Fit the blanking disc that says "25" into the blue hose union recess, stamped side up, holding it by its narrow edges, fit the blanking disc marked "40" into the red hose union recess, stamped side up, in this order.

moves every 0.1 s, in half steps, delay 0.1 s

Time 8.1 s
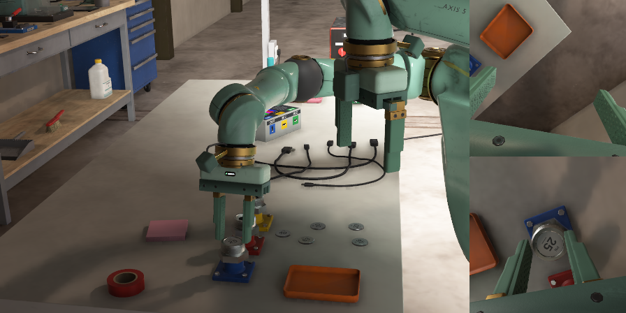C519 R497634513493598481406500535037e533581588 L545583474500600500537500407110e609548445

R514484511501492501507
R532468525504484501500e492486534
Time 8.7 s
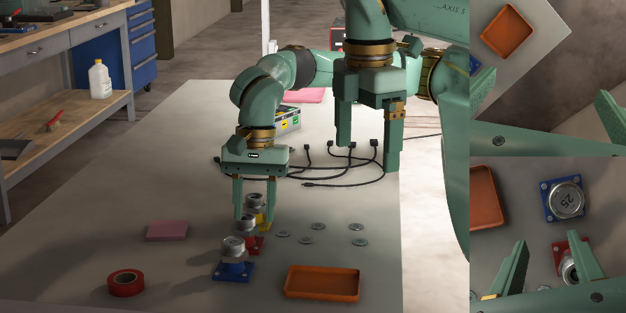C519 R509629525495599487401496512044e531577602 L545583474500600500537500407110e609548445

R552516564516466498500
R546526567514466497500
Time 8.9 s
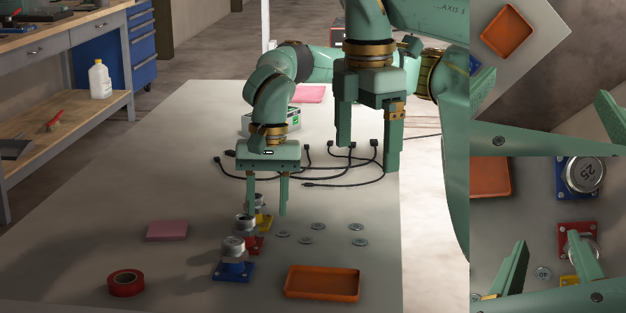C519 R513630530496599490400496503044e531576605 L545583474500600500537500407110e609548445

R537540572511466497500
R527550573511468497500
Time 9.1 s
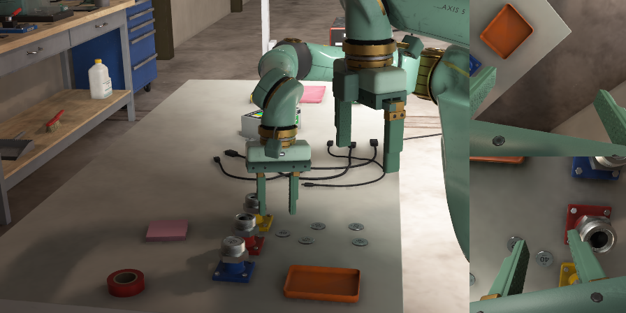C519 R518633537498600494401497490044e530576610 L545583474500600500537500407110e609548445

R517548561510474496500
R508538544506482497500
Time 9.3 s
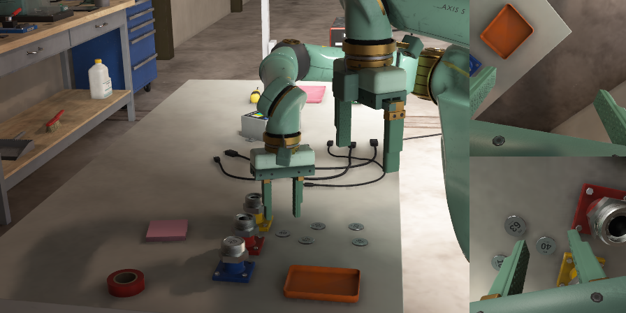C519 R520639545499600498402499478044e530577616 L545583474500600500537500407110e609548445

R503520523504492499500
hold
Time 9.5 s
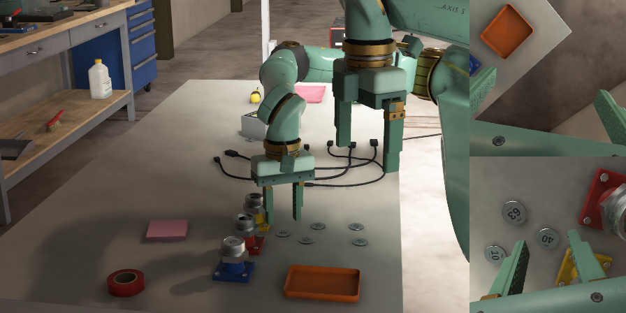C519 R521643549500600500404500473044e531579620 L545583474500600500537500407110e609548445

hold
hold
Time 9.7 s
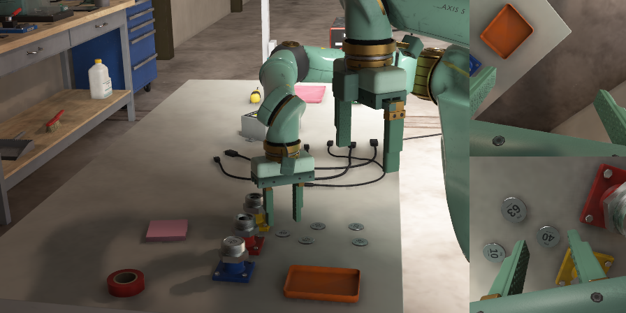C519 R521643549500600500404500473044e531579620 L545583474500600500537500407110e609548445

R503514500
R503526500
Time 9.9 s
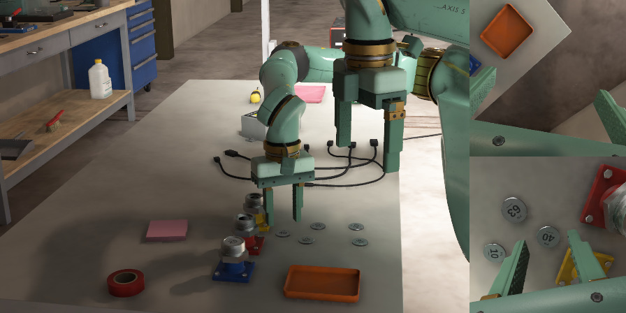C519 R521644549500600500404500473044e531580619 L545583474500600500537500407110e609548445

R503528497
R501522499
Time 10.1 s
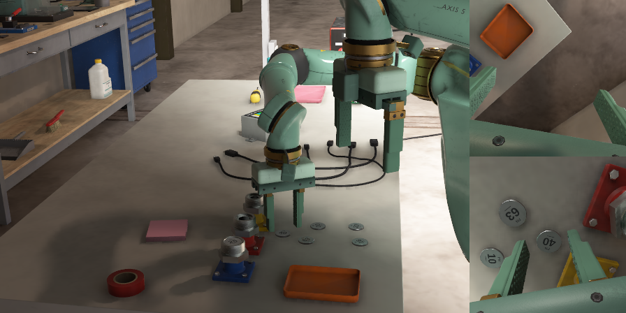C519 R521646548500600500404500473044e530581619 L545583474500600500537500407110e609548445

R503516500
R501510501
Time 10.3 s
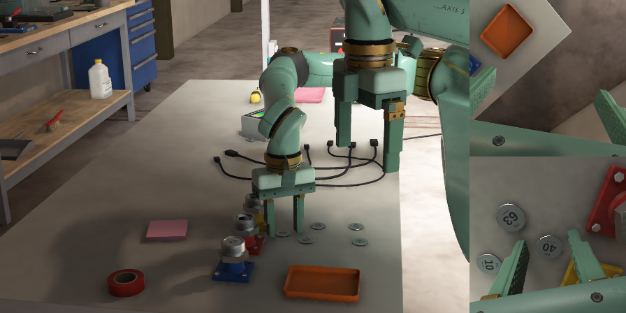C519 R521649548500600500404501473044e530583619 L545583474500600500537500407110e609548445

hold
hold
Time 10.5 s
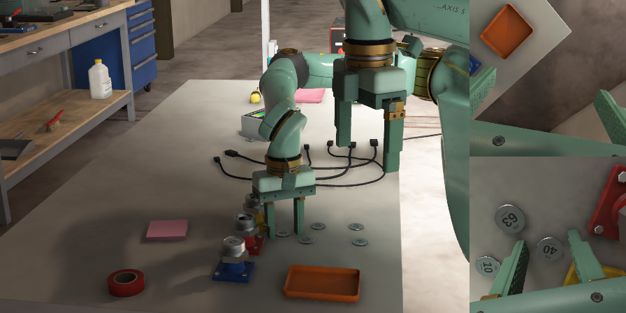C519 R521650548500600500404500473044e530583619 L545583474500600500537500407110e609548445

hold
R500498500500500500480
hold
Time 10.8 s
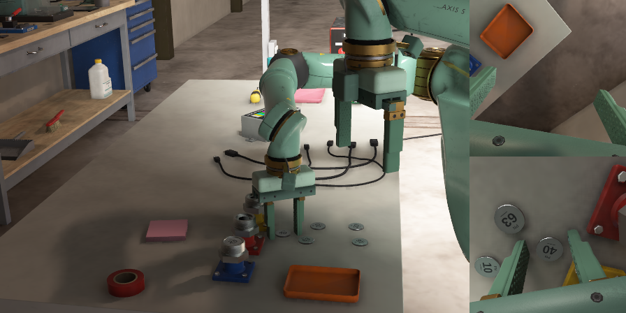C519 R521650548500600500404500473042e530583619 L545583474500600500537500407110e609548445

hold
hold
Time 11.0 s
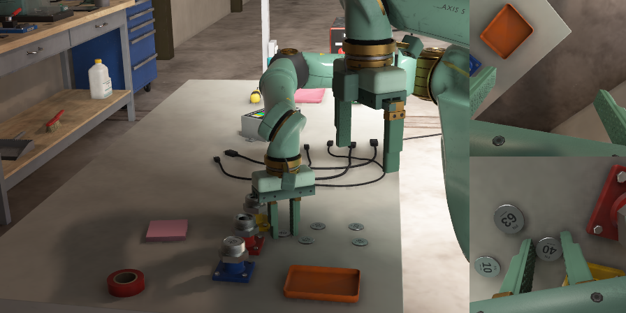C519 R521650548500600500404501473029e530583619 L545583474500600500537500407110e609548445

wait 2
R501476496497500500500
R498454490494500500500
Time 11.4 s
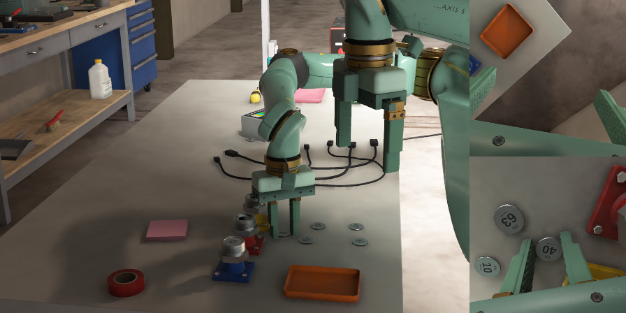C519 R521649548501600500404501473029e530583619 L545583474500600500537500407110e609548445

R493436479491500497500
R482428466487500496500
